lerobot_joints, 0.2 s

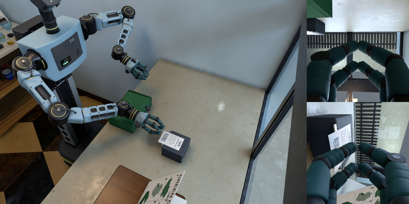R joints 61 22 -84 73 -19 -51 96, 720 -92 123, 98 0 -21, 21 0 98, 2, tips 19 -9 132, 19 9 132, -19 9 132, -19 -8 132. L joints 87 69 -116 142 -2 -69 8, 483 196 164, 90 -5 -43, 6 100 0, 0, tips 19 6 130, 19 -7 131, -19 -6 131, -19 7 130. Torso joints 746. Base. Camera 986 -688 1024, -31 61 -73, 89 46 0
{"right_j1.pos": 60.8, "right_j2.pos": 21.7, "right_j3.pos": -83.9, "right_j4.pos": 72.9, "right_j5.pos": -19.3, "right_j6.pos": -51.0, "right_j7.pos": 96.4, "right_grip.pos": 1, "right_thumb_x.pos": 18.8, "right_thumb_y.pos": -8.7, "right_thumb_z.pos": 131.7, "right_index_x.pos": 18.6, "right_index_y.pos": 9.0, "right_index_z.pos": 131.6, "right_middle_x.pos": -18.6, "right_middle_y.pos": 9.3, "right_middle_z.pos": 131.6, "right_ring_x.pos": -18.6, "right_ring_y.pos": -8.4, "right_ring_z.pos": 131.7, "left_j1.pos": 87.3, "left_j2.pos": 68.9, "left_j3.pos": -115.9, "left_j4.pos": 142.2, "left_j5.pos": -2.1, "left_j6.pos": -68.5, "left_j7.pos": 8.1, "left_grip.pos": 0, "left_thumb_x.pos": 18.6, "left_thumb_y.pos": 6.5, "left_thumb_z.pos": 130.4, "left_index_x.pos": 18.6, "left_index_y.pos": -6.6, "left_index_z.pos": 130.6, "left_middle_x.pos": -18.6, "left_middle_y.pos": -6.3, "left_middle_z.pos": 130.5, "left_ring_x.pos": -18.6, "left_ring_y.pos": 6.7, "left_ring_z.pos": 130.0, "t1.pos": 746.4, "forward.pos": 0.0, "left.pos": 0.0, "turn_left.pos": 0.0}

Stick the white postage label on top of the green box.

{"right_j1.pos": 60.8, "right_j2.pos": 24.2, "right_j3.pos": -83.7, "right_j4.pos": 77.8, "right_j5.pos": -13.3, "right_j6.pos": -52.9, "right_j7.pos": 92.1, "right_grip.pos": 27, "right_thumb_x.pos": 18.8, "right_thumb_y.pos": -23.1, "right_thumb_z.pos": 130.7, "right_index_x.pos": 18.6, "right_index_y.pos": 23.4, "right_index_z.pos": 130.6, "right_middle_x.pos": -18.6, "right_middle_y.pos": 22.7, "right_middle_z.pos": 130.5, "right_ring_x.pos": -18.6, "right_ring_y.pos": -23.3, "right_ring_z.pos": 130.6, "left_j1.pos": 87.3, "left_j2.pos": 68.9, "left_j3.pos": -115.9, "left_j4.pos": 142.3, "left_j5.pos": -2.2, "left_j6.pos": -68.5, "left_j7.pos": 8.1, "left_grip.pos": 0, "left_thumb_x.pos": 18.6, "left_thumb_y.pos": 5.2, "left_thumb_z.pos": 129.5, "left_index_x.pos": 18.6, "left_index_y.pos": -3.6, "left_index_z.pos": 128.5, "left_middle_x.pos": -18.6, "left_middle_y.pos": -3.2, "left_middle_z.pos": 128.9, "left_ring_x.pos": -18.6, "left_ring_y.pos": 3.6, "left_ring_z.pos": 128.7, "t1.pos": 746.4, "forward.pos": 0.2, "left.pos": 0.0, "turn_left.pos": 0.0}
